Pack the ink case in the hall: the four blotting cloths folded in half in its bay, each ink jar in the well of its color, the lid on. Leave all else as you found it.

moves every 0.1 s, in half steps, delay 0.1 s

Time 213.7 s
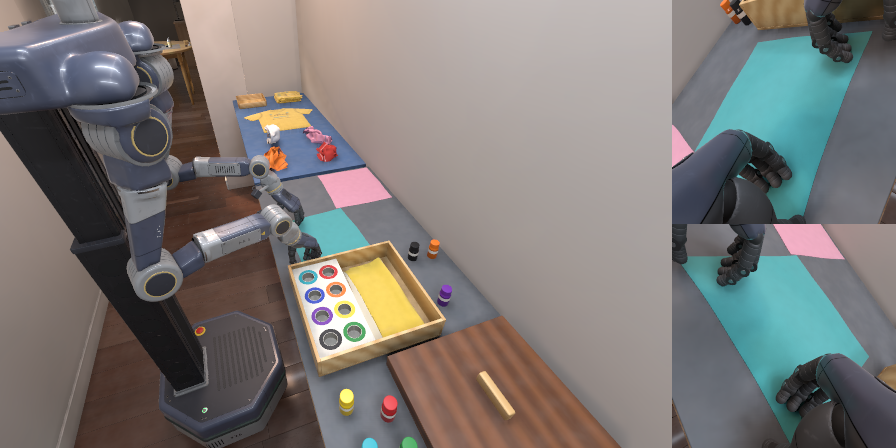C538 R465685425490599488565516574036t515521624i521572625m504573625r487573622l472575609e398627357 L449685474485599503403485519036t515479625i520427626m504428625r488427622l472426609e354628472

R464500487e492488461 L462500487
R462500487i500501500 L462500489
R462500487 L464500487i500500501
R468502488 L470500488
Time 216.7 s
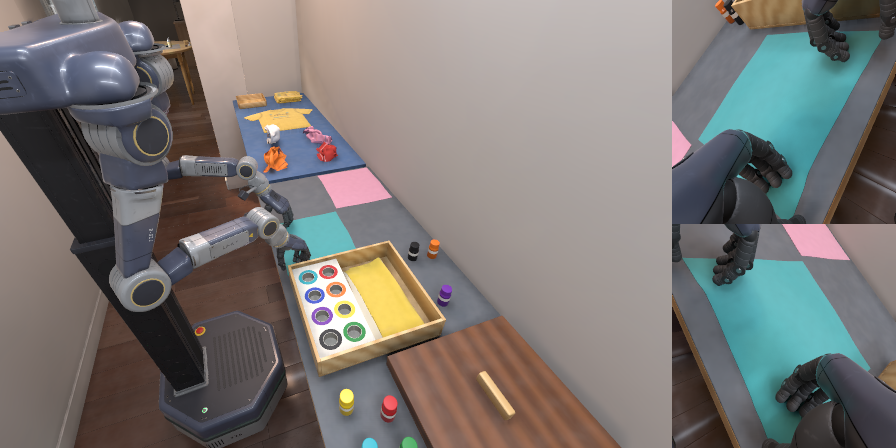C538 R458685423490599488565516574037t515521624i521574625m504572625r487573622l472575609e396625352 L440685473485599503403484519037t515479625i521426625m504428625r488427622l472426609e347626472

R470500490 L472502490e475490508
R472500490i500498500 L472502490
R473500492 L472502490i500502500
R473500492 L473502492i500503500
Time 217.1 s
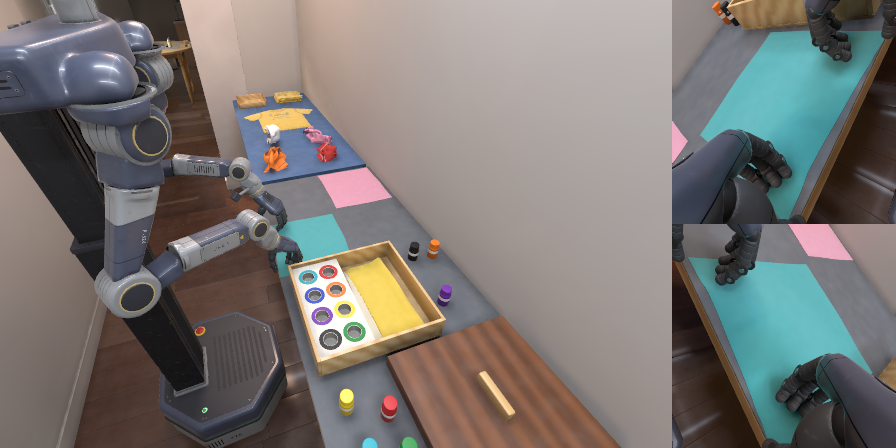C538 R451685421490599488565516574037t515521624i521573625m504572625r487573622l472575609e394622345 L434685471485599503403485519037t515479625i521426626m504428625r488427622l472426609e340623473

R472500490 L473502492
R477500491i499498500 L477502491i500504499
R483500494 L483502494
R492500497 L490500497
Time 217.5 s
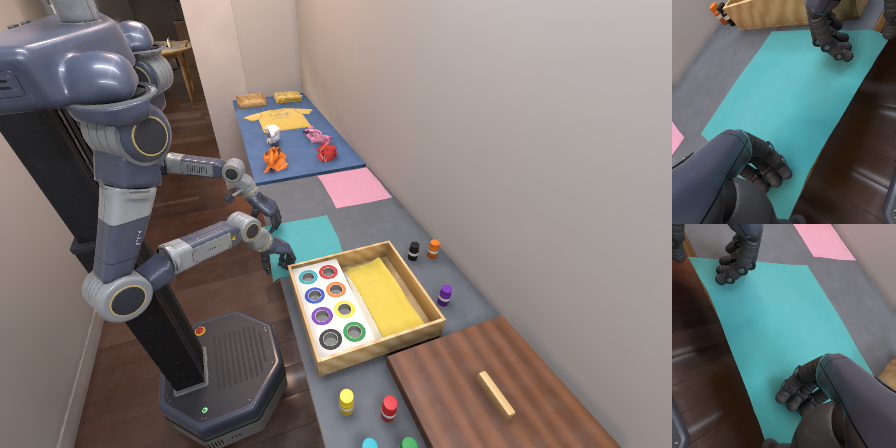C538 R447685419490599488565516574036t515521624i521572626m504572625r487573622l472575609e392620342 L430685469485599503403485519036t515479625i521428625m504428625r488427622l472426609e336621473

L496500499
hold
Ri501500500 Li500499501
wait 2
Li500498500
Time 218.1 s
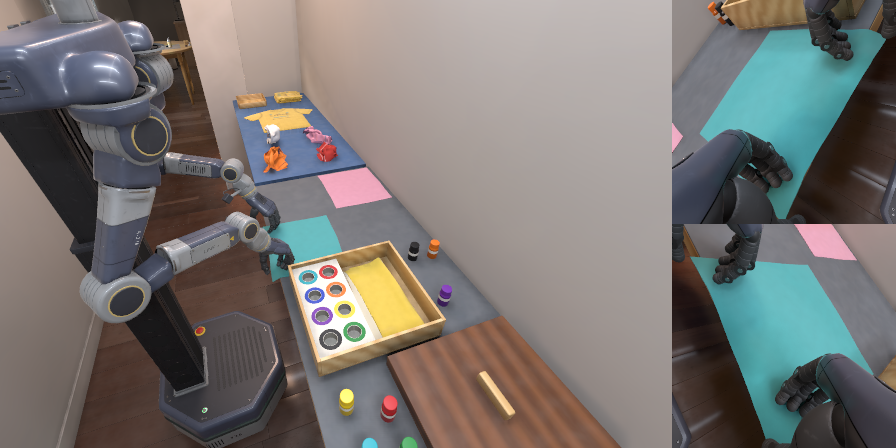C538 R446685419490599488565516574036t515521624i521571626m504572625r487573622l472575609e392620342 L429685469485599503403484519035t515479625i521429625m504428625r488427622l472426609e336621473

R498502500
Ri500501499 Li501497500
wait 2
Li500497501
Ri500501501 Lm500499500l500499500
R500500498504500497500 L498500500499500494500i500497501
R498500498507500493500t500499500i500502501m500501500r500501500l500501500 L498500500498500488500t500501500i500496500r500499500
R497500496512500488500 L496502501498500484500i500496500
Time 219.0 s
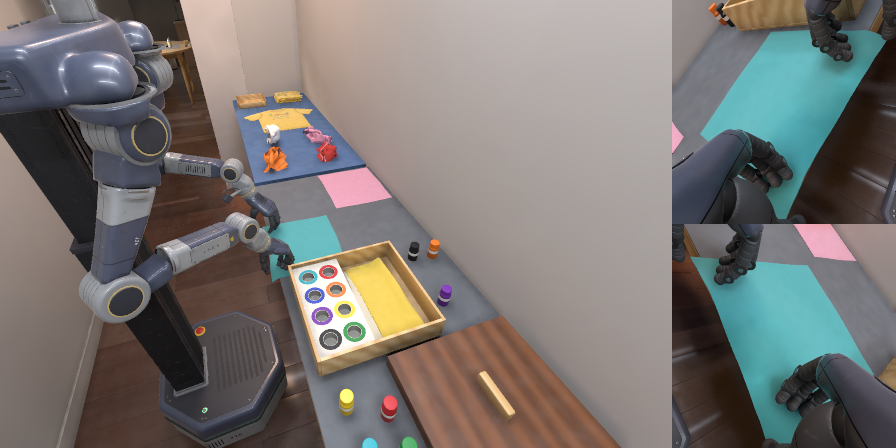C538 R446685419491599489565514575036t515521624i521572625m504572625r487573622l472575609e392619341 L429685469486599503403486519036t515479625i521428626m504427625r488427622l472425609e335621473

R497500494518500485500i500503500 L494502501495500479500i500498500
R495500497520500485500i500501500 L494502501495500477500i500501500
R495502497518500485500i500499500 L494502501495500477500i500502500
R497504496518500483500i500499500 L494502503496500474500
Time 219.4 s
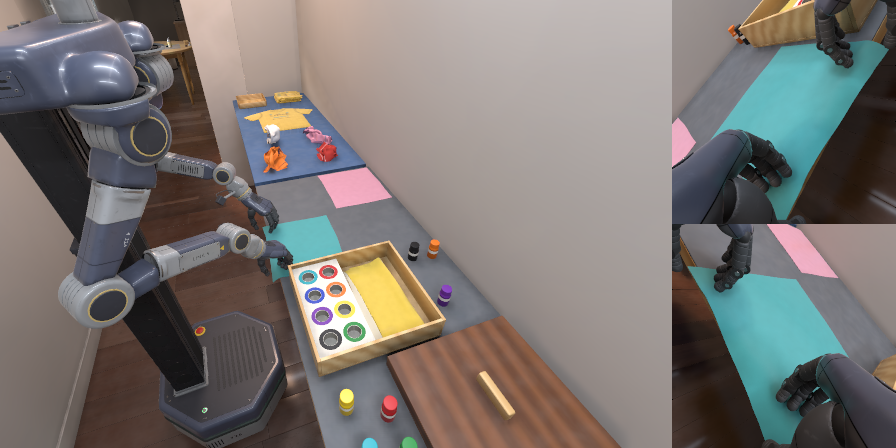C538 R446685419501600501566499575038t515520624i521574625m504573625r487574622l472576609e388615336 L429685469501600499402501519038t515480625i521425626m504427625r488426622l472425609e328617474

R498504498520500483500 L494504501496500474500
R495506497520500483500 L496506501495500477500
R495506497518500483500 L496508501495500477500
R498508498518500485500 L496508501496500474500
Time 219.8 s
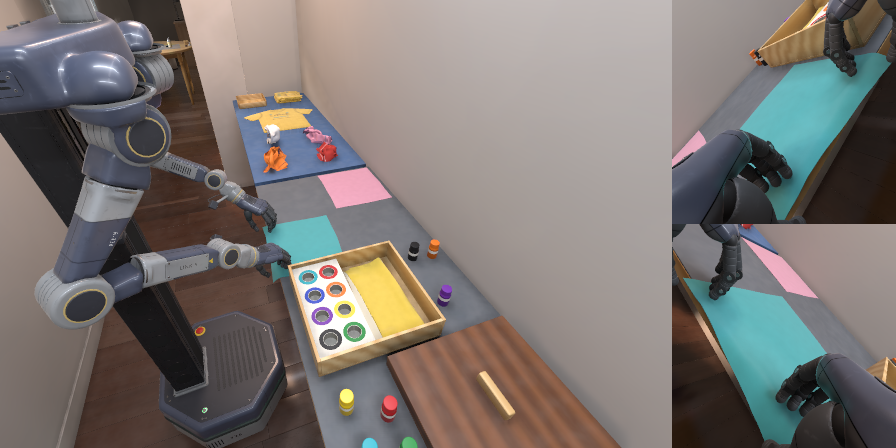C538 R446687419515598516564478574038t515520624i521573625m504573625r487574622l472576609e380610334 L429686469521598495404522519038t515480625i521427626m504427625r488426622l472425609e323611487

R498508498520500485500 L496508503496498474500
R497508496520500483500 L496508503495498477500
R497508496518500483500 L498508500495500477500
R500506498518500483500 L498506500496500474500
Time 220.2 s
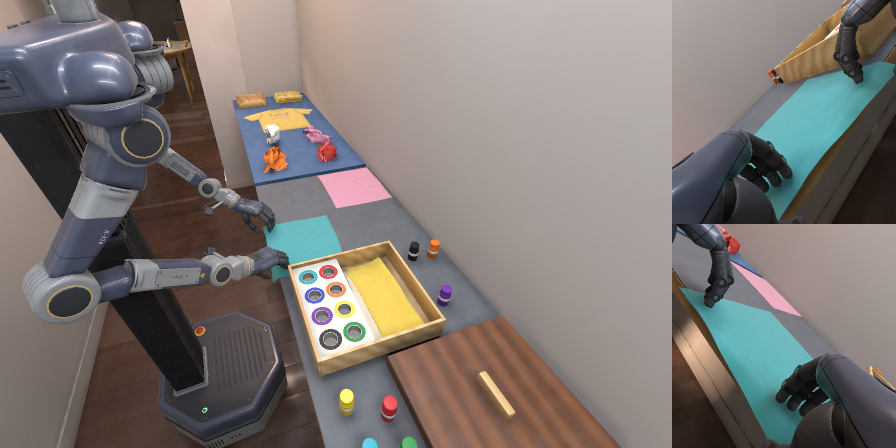C538 R446688419527592530560460569038t515520624i521573625m504573625r487574622l472576609e375610336 L429688469539592492410540517038t515480625i521427626m504427625r488426622l472425609e327608504

R500506500520500483500 L498506500496500474500
R500508498520500485500 L498506500497500476500
R502508498518500485500 L500506500495500477500
R502506498518500483500 L500508500494500475500
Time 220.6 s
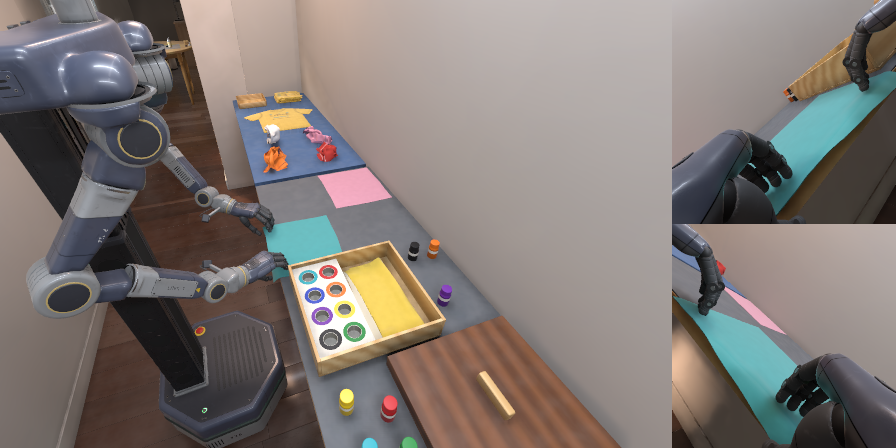C538 R446689419536584541555445563038t515520624i521573625m504573625r487574622l472576609e374611339 L429689470553584490418554516038t515480625i521427626m504427625r488426622l472425609e332608509

R502506498518500483500 L500508500497500476500
R500506498516500488500 L500506502497500480500
R502504500513500492500 L502504502498500486500
R500504500505500495500 L502502500499500492500
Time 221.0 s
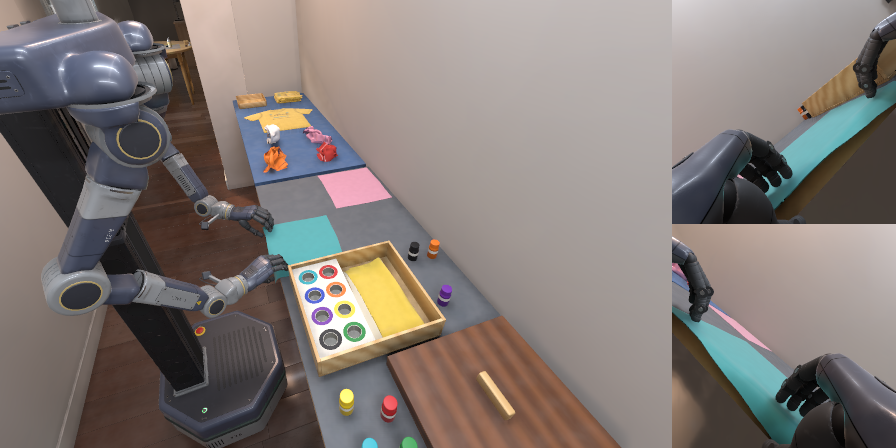C538 R447690419546572552548431554038t515520624i521573625m504573625r487574622l472576609e377615343 L429690470568572487429569514038t515480625i521427626m504427625r488426622l472425609e338612508

R500502500
hold
hold
hold
hold
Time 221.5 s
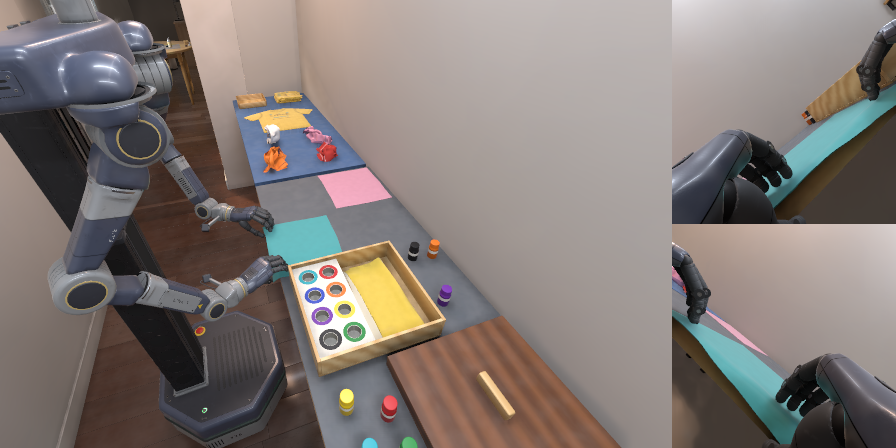C538 R447690419547571553546429553038t515520624i521573625m504573625r487574622l472576609e377615344 L430690470570571486431571514038t515480625i521427626m504427625r488426622l472425609e338613508

hold
R506500499 L506498497
R512500498 L512498496
R512500500 L514500498
R510498503t500501500i500499500r500497500l500497500 L510502501t500499500i500501500r500502500l501502500
Rt500506499i500497499m500499499r500494500l500494500 L504504501t501494499i500503499m500501500
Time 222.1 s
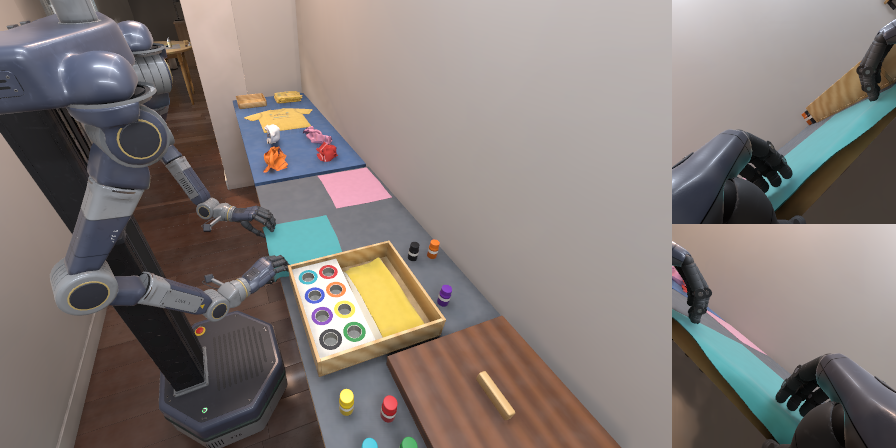C538 R449690419547571553547430554038t515520624i521573625m504573625r487574622l472576609e378616344 L432690470570571486431571514038t515480625i521427626m504427625r488426622l472425609e339613507

R500496498t500503500i500496500m500497500r500497500l500497500 Lt500496500i500504500m500503500r500504500l500504500
R497494496t501506499i500497500m500498500r500496500l500497500 L496500503t501493499i500504500m500502500l500503500
R497494496t501515496i500492498m500496499l500498500 L494496501t501485497i500508499m500504499r500505500l500505500
R497496496t500503500i500496500m500496500r500497500l500497500 L494496501t500499500i500502500m500502500r500504500l500504500
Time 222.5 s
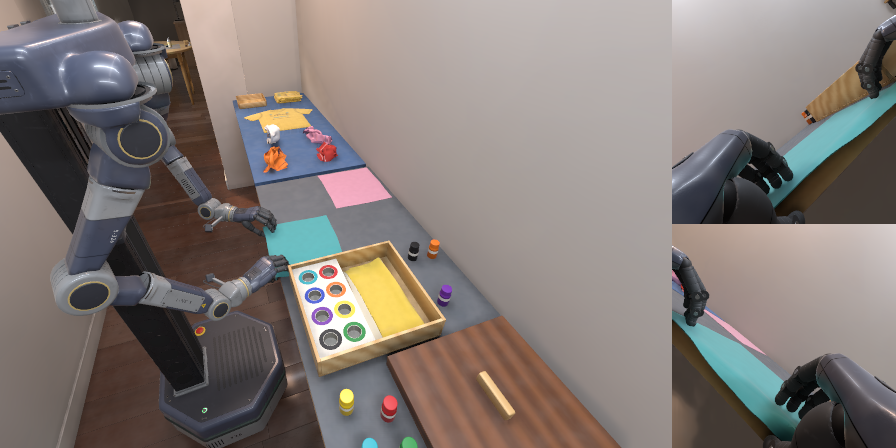C538 R450689419547571553546429554029t515526624i521569625m504571625r487568622l473571609e378615343 L432691470569571486431571514028t515473624i521430626m504429625r488430622l472429609e339613507

R497496496t499500502i500497501r500496500l500496500 L496496501t500493498i500506498m500503499r500505500l500505500
R497496496t499492502i500499501m500497501 L496496501t500496499i500505499m500503500r500504500l500504500
R495498497i500496500m500496500r500495500l500495500 L496496501t500494498
R495498497i500496500m500495500 L496496501t499504502i500499501m500501501r500503500l500503500
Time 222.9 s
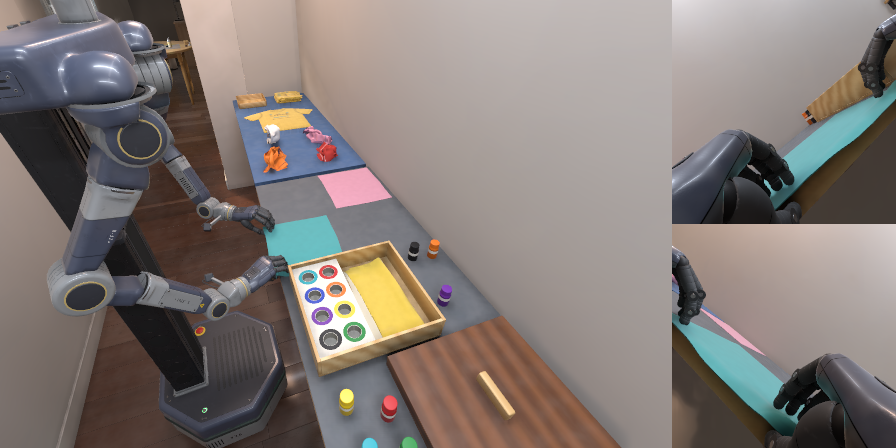C538 R449689418547571553547430554024t515527625i521565625m504567625r487564622l473567609e377614342 L431690470569571487431571514015t516465622i521436624m504433625r488436622l472434609e338613508

R497498496i500495500m500495500r500495500l500495500 L496496499t499503502i500501501m500504500r500505500l500504500
R497498496i500496500m500496500r500497500 L494496499i500502501m500504500
R497498496i500495500m500495500r500496500l500495500 L494496501t500498501i500504500m500505500r500505499l500505500
R497498496m500495500 L496494501t500497500i500505500m500504500
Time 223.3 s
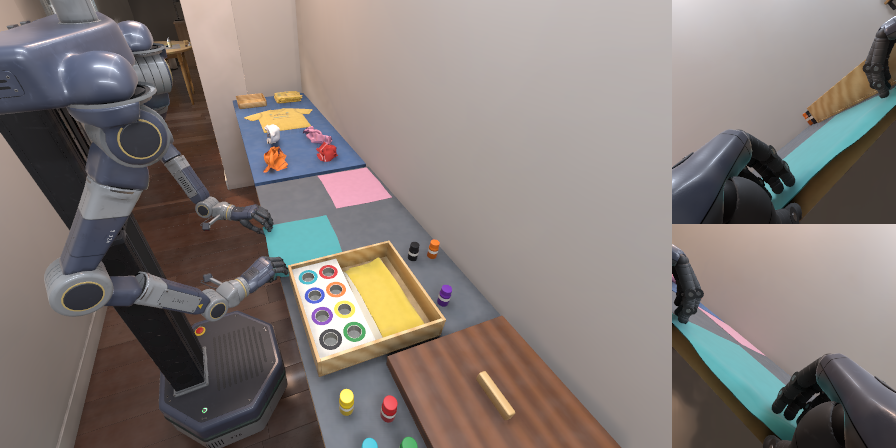C538 R449688418547571553547430554021t515524624i521560625m504561625r487559622l473562609e377614342 L430689470569571487431571514016t515468624i521437625m504437625r488441622l472438609e337612508

R497498496i500495500m500495500r500494500l500495500e492498503 L496496501t500496500i500505500m500504500r500506500l500505500
R497498496i500494500m500495500r500494500l500495500 L496496501t500496500i500504500m500504500l500505500
R498498498i500494500m500495500r500494500l500495500 Lt500496500i500505500m500504500r500505500l500505500
R498498498i500493499m500495500r500494500l500495500 Lt500496500i500505500m500504500r500506500l500505500
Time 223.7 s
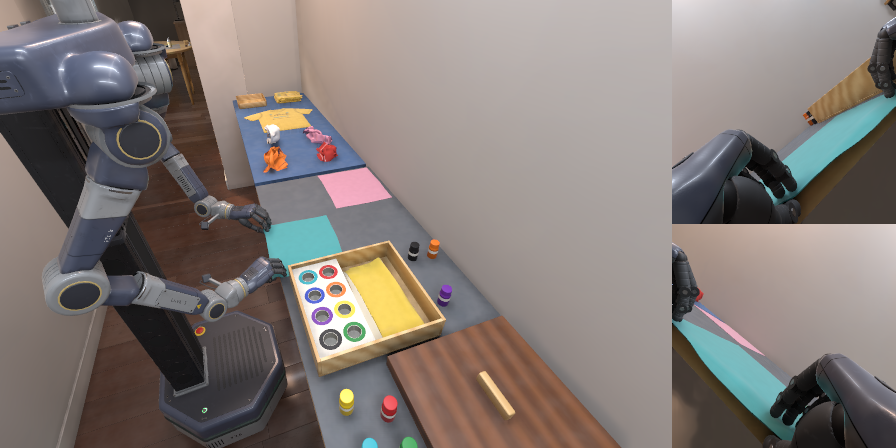C538 R448688417547571553546429553015t515524624i521554626m504554625r487553622l472555609e376614342 L429688471569571486431571514005t515463624i521443625m504442625r488447622l472445609e336611509

Ri500493498m500495500r500495500l500495500 Lt500496500i500505500m500505500r500505500l501505500
R498502498m500494499l500496500 Lt500495500i500507499m500505500r500504500l501504500
Rt501512498i499494498m500496498 Lt500494500i500508499m500505500
Rt502527493i498487495m501493496 Lt500493500i499505499m500505500
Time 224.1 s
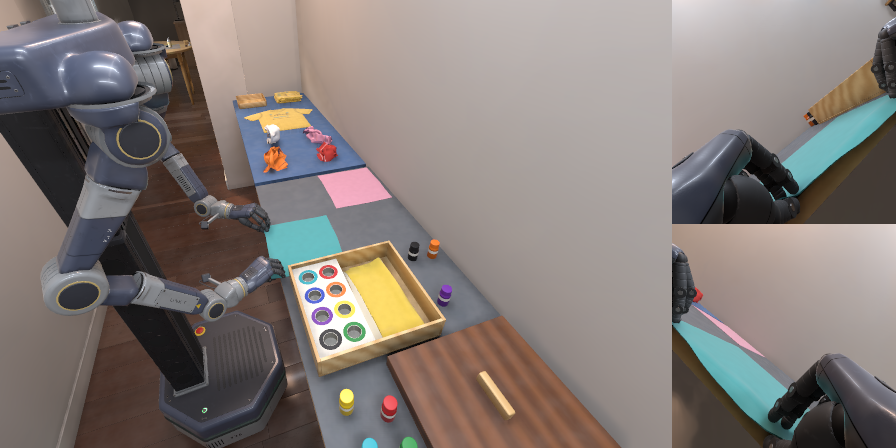C538 R448687417547571553546429553011t515524624i522550625m504552627r487548622l472550609e376613342 L430688470570570486431571514001t515462625i522445626m504447625r487451623l472450609e336611509

Rt504537485i497480490m501489493 Lt500492499i499503499m500506500
Rt504534484i497479489m501487493 Lt501487496i498509497m500504498
Rt504533484 Lt503471488i498518492m500509495
Rt504533484m502488495 Lt505459479i497525488m501513492
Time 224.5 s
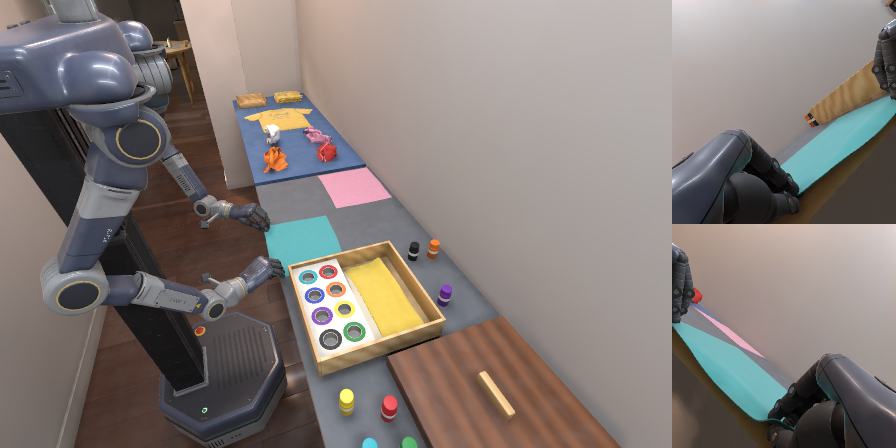C538 R448687417547570553546429553000t516535623i521549625m504549625r487547622l472549609e376613342 L430687470570570486431571514000t514460626i521447626m504448627r487452622l473451609e336611509

Rt504533484 Lm501513493
Lt505463482i497524489m502512494
Rm498489494 L498504500t504469486i497521491m503510496
R498506500t504533483 L496502501t504474489i497518492m503509496
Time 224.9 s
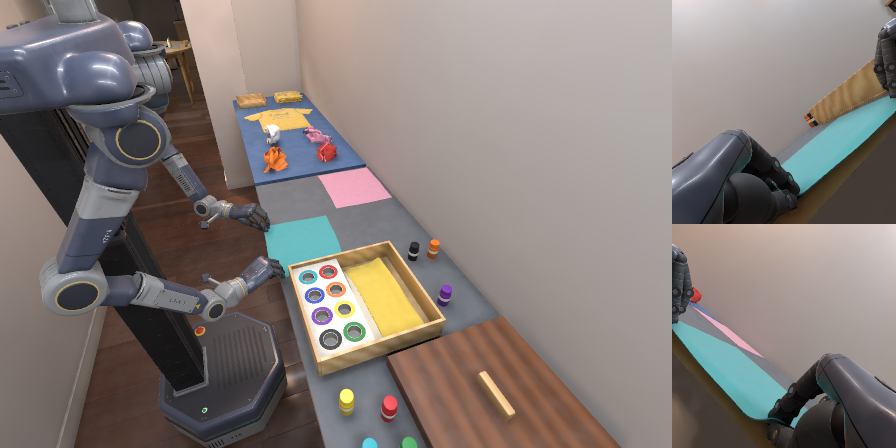C538 R448687417547570553546429553000t516535623i522549625m508548625r487547622l473549609e375613342 L430687470570570486431571514000t514456625i522448626m501449626r487453622l473451609e336611509

Rm499488494 L492500499t503480492i498514494m502507497
R501504496t505534483 L489500495
L487500494t503478491i496514494m502508496
L487500494t504477491e501496506
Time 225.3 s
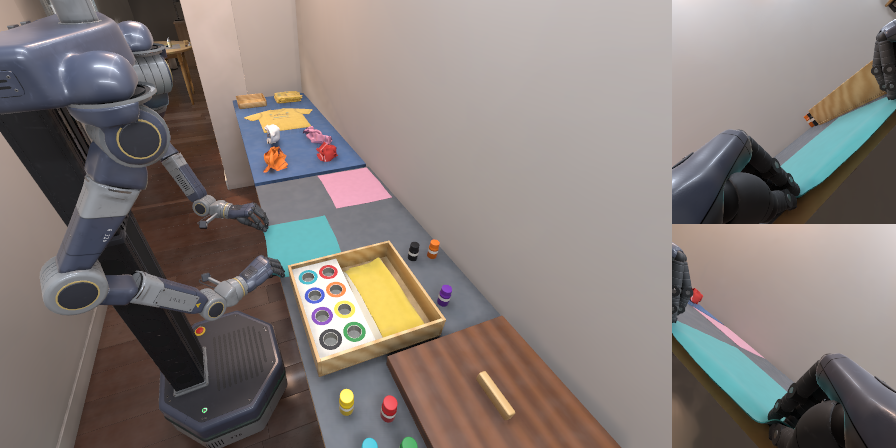C538 R448687418547570553546429553000t514536623i522549625m503547625r487547622l473549609e375613342 L428687470570570486431571514000t513456625i521448626m503450626r487453622l473451609e335611509

L492500497t505476490i500517493e503498506
Lt505475490m500509496
Lt504477491i501516494m500508496r500499500l500499500
Rt506533484 L504500497t500489495i497506497m500501497r500495500l499495500
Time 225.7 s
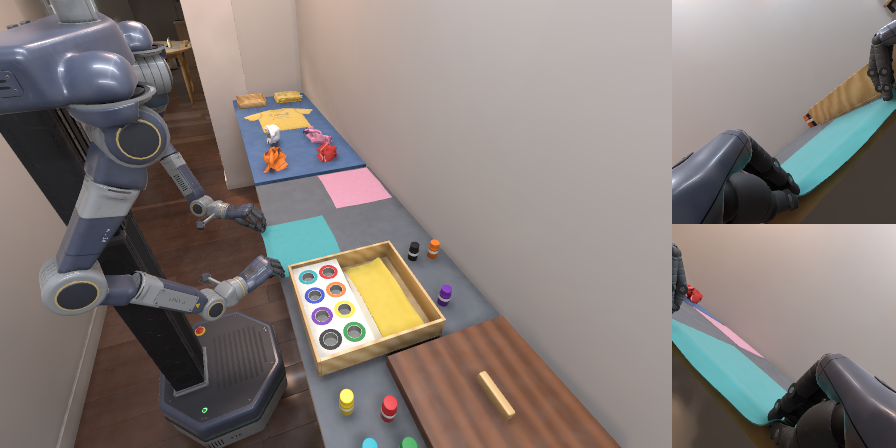C538 R448687417547570553546429553000t513537623i522549625m503548625r487547622l473549609e375613342 L426687470570570486431571514000t516457625i524449626m504450626r487453622l473451609e335610509

L508502499t499500498i496500499m500496499r500492500
L510502501t499510499i497491500m500489500r500491500l499490500
L512502502t500507499i498494499m500494500l500494500
L512504502t501512499i498488499m500491500r500492500l501490500
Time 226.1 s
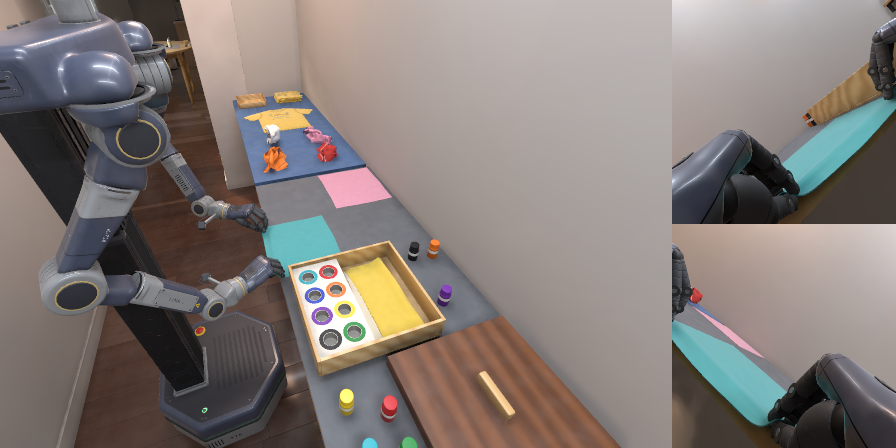C538 R448687417547570553546429553000t513538623i522549625m503548625r487547622l473549609e375613342 L428687469569571486431571514000t514460624i522447626m504445625r487445622l472445609e336611509

L512504500t500506500i499494500m500495500
L510502501t500505500i500495500r500494500l500494500
L508500501t500501501r500497500
L504500501l500499500
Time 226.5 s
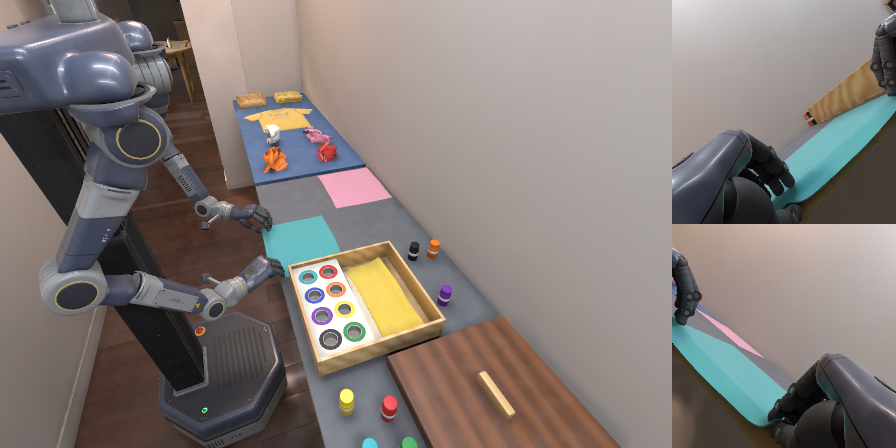C538 R448687417547570553546429553000t513538623i522549625m503548625r487547622l473549609e375613342 L430688470569571486431571514017t515469624i520437625m504437625r487438622l473435609e337612509

Lt500496499i500501500m500501499r500505500l500505500
L498500500t501487497i500505499m500504499r500506500l500506500
L496500501t502477492i500511497m500507498
L496498501t504469486i500516494m501509497
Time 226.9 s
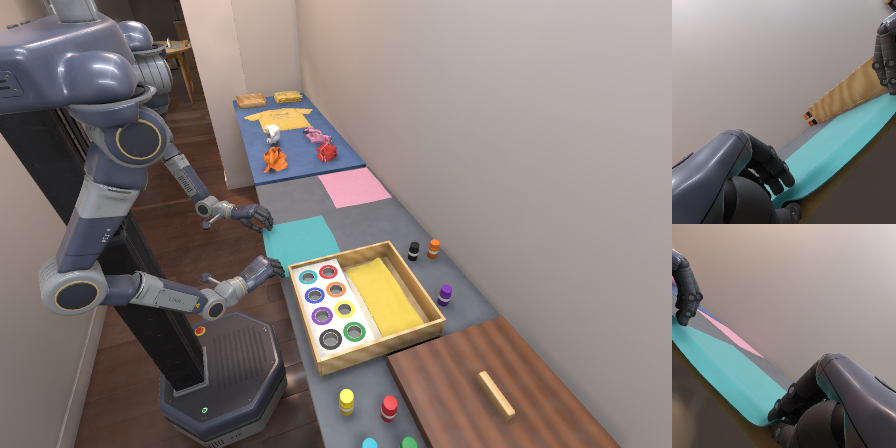C538 R448687417547570553546429553000t513538623i522549625m503548626r487547622l473549609e375613342 L431688470570571486431571514009t516463623i521439624m504439625r487441622l472439609e337612509

L496498501t503473486i499515494m501509496r500502500l500502500
L498498500t502481491i499512496m500505498r500502500
L498498500t501486494i499510497r500502500l500502500
L496498501t501491497i500509498m500503500r500502500l500502500
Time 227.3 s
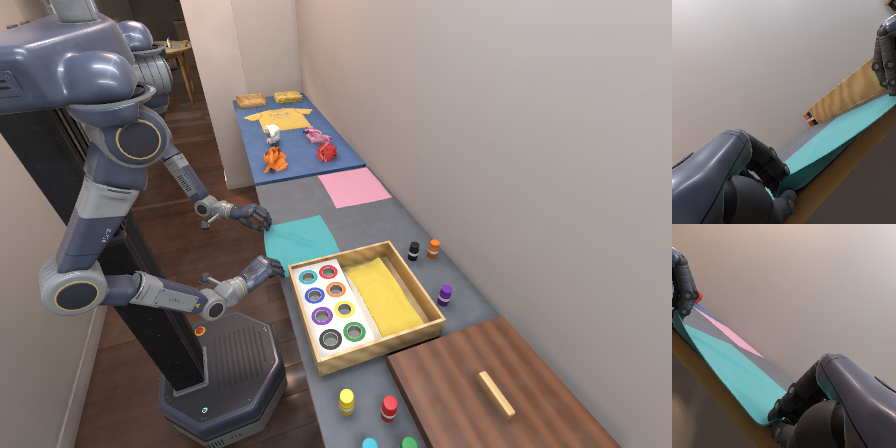C538 R448687417547570553546429553000t513539623i522549625m503548626r487547622l473549609e375613342 L430688470570571486431571514000t516455621i520441624m504444623r487443622l472441609e337611509

Lr500502500l500502500
Lt500492497i500508498r500502500l501502500
Li500509498m500503499r500502500l501502500
Lr500502500
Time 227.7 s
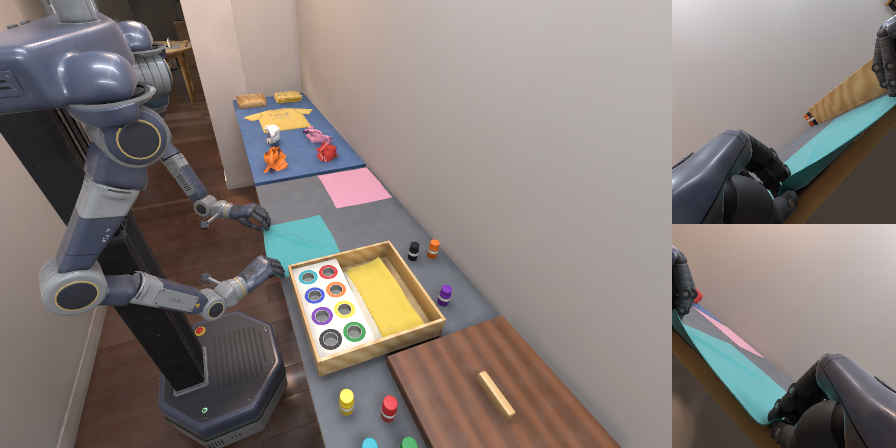C538 R448687417547570553546429553000t513539623i522549625m503548626r487547622l473549609e375613342 L429688470570571486431571514000t517456622i521442625m504444624r487446622l472444609e337611509

Lt500490496m500503499
Li499509497m500504499l500501500
Lr500501500
Ll500501500
Ll500501500
Le507498509
Le519498521
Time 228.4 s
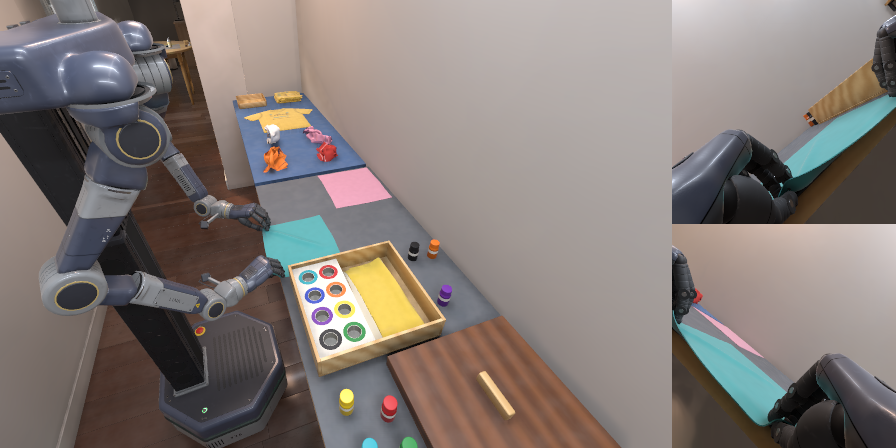C538 R448687417547570553546429553000t513539623i522549625m503548626r487547622l473549609e375613342 L429688470570571486431571514000t516456622i521442625m504445625r487448622l473446609e337611509

Le526496527
Lt500489496e530496528
Le530496526
Re514502488 Lr500501500
